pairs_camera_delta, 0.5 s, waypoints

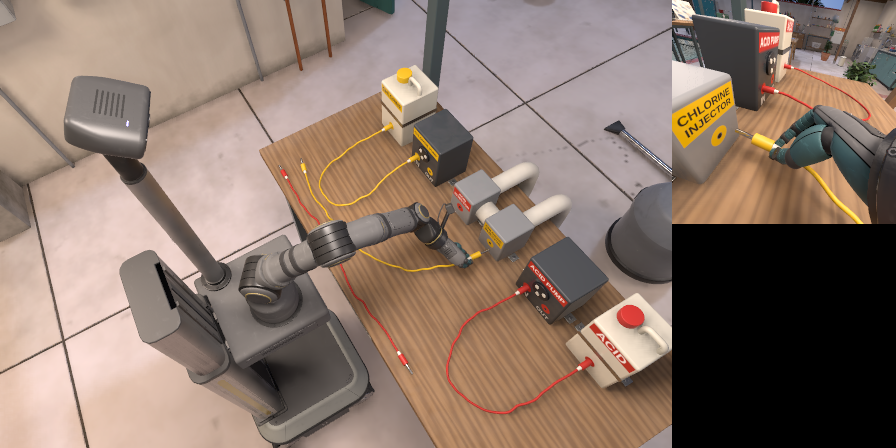R 367 96 1290, 62 20 76, 36 79 -50, 0, tips 14 32 104, 14 48 106, 5 38 53. Base. Camera 2106, -10 -50 -86

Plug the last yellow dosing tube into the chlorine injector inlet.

position x=-1 y=-4 z=+2 rotation rx=+0.1 ry=+0.0 rz=+0.0 thumb thumb_x=+0 thumb_y=+6 thumb_z=-2 index index_x=+1 index_y=-5 index_z=-2 middle middle_x=+0 middle_y=+0 middle_z=+2 | base forward=+0 left=+0 turn_left=+0.0
